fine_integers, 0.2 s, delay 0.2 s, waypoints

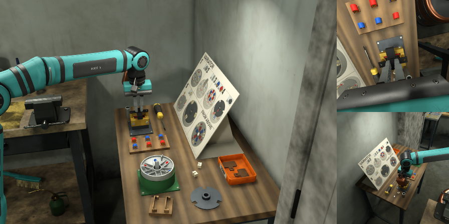R 561 467 99, -1 0 -100, -97 -22 1, 11. Camera 748 -791 826, -4 86 -51, 100 4 -2
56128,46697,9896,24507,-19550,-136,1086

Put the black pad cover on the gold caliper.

56127,46696,9296,24484,-19583,-139,2086
